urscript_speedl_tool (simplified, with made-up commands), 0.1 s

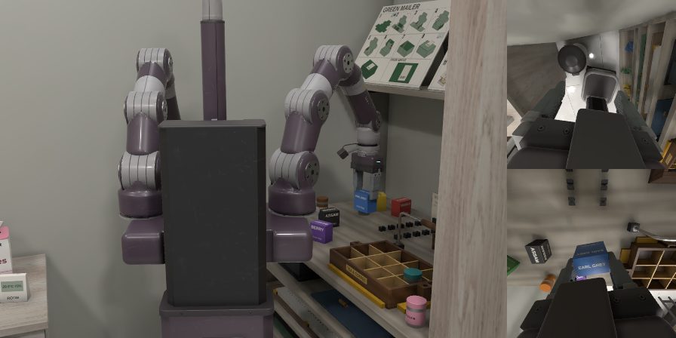R 343 450 1626, 0 100 0, 53 0 -85, 59. L -260 472 1696, 0 100 0, 100 0 2, 94. Base. Camera 605, 0 22 97, 100 1 0

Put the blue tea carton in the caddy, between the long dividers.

right: speedl(in_tool([-0.137, 0.223, -0.014, 0.01, 0.01, 0.18]), a=5)
right: rq_move(102)
left: speedl(in_tool([0.000, 0.000, 0.000, 0.00, 0.00, 0.00]), a=5)
left: rq_move(0)
set_base([0.000, 0.000, 0.00])
